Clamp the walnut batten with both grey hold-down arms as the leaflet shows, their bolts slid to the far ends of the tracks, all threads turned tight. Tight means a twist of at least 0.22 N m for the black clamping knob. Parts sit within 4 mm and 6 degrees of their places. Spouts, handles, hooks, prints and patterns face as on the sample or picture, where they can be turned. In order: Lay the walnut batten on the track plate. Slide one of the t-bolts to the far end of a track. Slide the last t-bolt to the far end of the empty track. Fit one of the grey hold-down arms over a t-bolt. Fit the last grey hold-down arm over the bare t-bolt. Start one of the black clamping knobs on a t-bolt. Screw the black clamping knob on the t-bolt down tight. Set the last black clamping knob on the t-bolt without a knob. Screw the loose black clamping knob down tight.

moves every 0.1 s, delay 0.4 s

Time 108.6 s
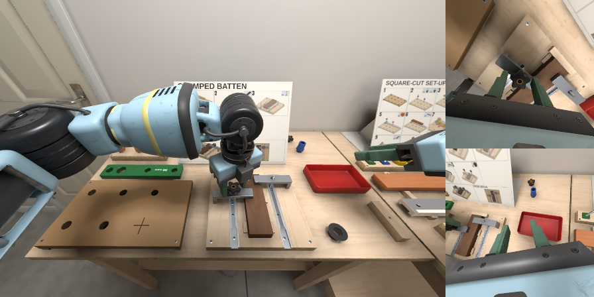C540 R583559316473570566593500538043e646541223 L508586309500600501583500555049e431535299 E500540

hold
L500500500500500500460
L500500500500500500460
L500500500500500500460
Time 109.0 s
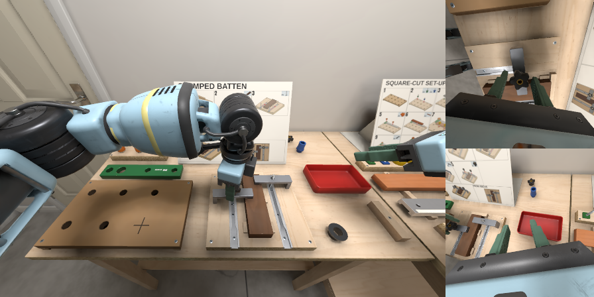C540 R583559316473570566593500538043e646541223 L508586309500600500532500595049e431534298 E500540

L500500500500500500490
L500500500500504500490
L500500500500523500490
L500500500500542501500
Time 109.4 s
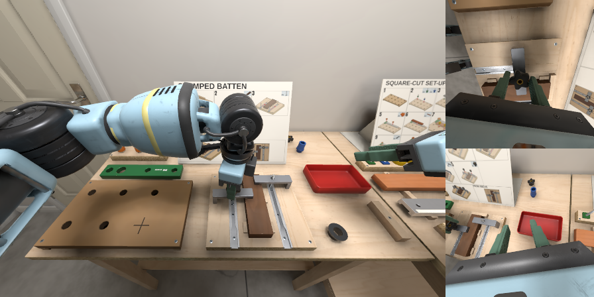C540 R583559316473570566593500538043e646541223 L508586309500600500530500595039e431534298 E500540

L500500500500551501500
L500500500499553501500
L500500500499553500500
L500500500500552500500
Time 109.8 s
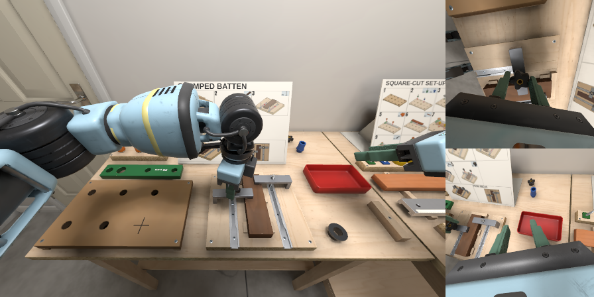C540 R583559316473570566593500538043e646541223 L508586309500600500544500590039e431535299 E500540

L500500500500553500500
L500500500500553501500e500500500
L500500500500553501500
L499500500499553500500
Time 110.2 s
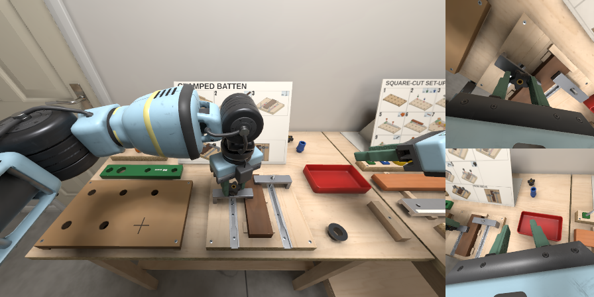C540 R583559316473570566593500538043e646541223 L508586309500600500595500532039e431536299 E500540

L499500500499553500500
L500500500500552501500
L500500500500552501500
L499500500500553501500
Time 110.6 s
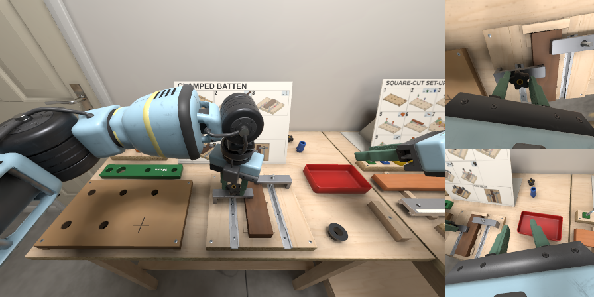C540 R583559316473570566593500538043e646541223 L508586309500600501589501454039e432537299 E500540

L499500500500553500500
L499500500499553500500
L500501500499553501500
L500501500500553501500e501498500
